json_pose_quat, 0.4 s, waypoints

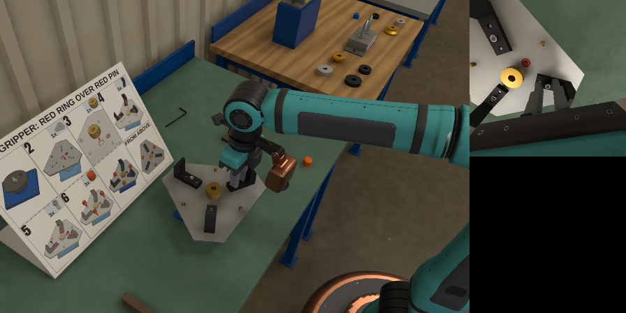R 489 293 95, 0 0 -100, 35 -94 0, 19. Base. Camera 4 715 832, 54 -45 -72, -57 -82 8
{"arm": {"position": [0.489, 0.293, 0.095], "rotation": [0.001, -0.984, -0.179, -0.002], "gripper": 0.019}, "base": [0.000, 0.000, 0.000]}

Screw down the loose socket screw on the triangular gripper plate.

{"arm": {"position": [0.489, 0.293, 0.096], "rotation": [0.000, -0.982, -0.189, -0.002], "gripper": 0.000}}
